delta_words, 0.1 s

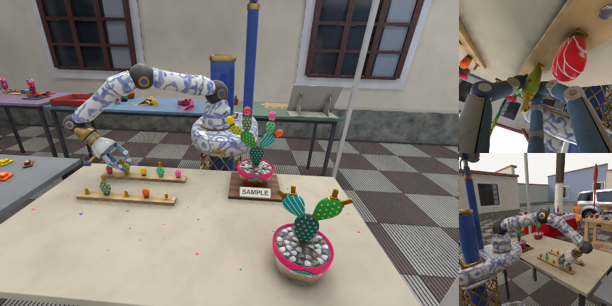R -425 453 848, 72 69 -6, 8 0 100, 10, tips 0 -23 146, 6 6 144, -5 5 145. Base. Camera 506, 1 41 91, 100 -2 0

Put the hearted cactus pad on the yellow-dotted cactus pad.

R left 1 up 21 tipaway 0 open 5t500527486i477484480m525481478 B500500500
